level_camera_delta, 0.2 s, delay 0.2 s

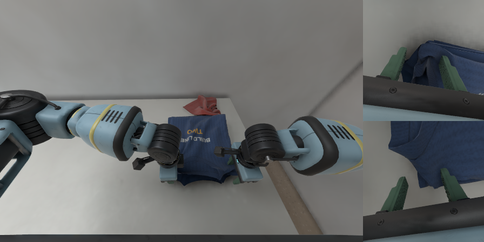R 190 455 184, -1 100 7, -5 -7 100, 57. L -39 457 186, 0 100 8, -5 -8 100, 57. Base. Head 0 46. Camera 1315, 0 72 70, 100 0 0

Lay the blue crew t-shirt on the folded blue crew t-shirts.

R500485497500500500505 L500484497500500500505 E500500
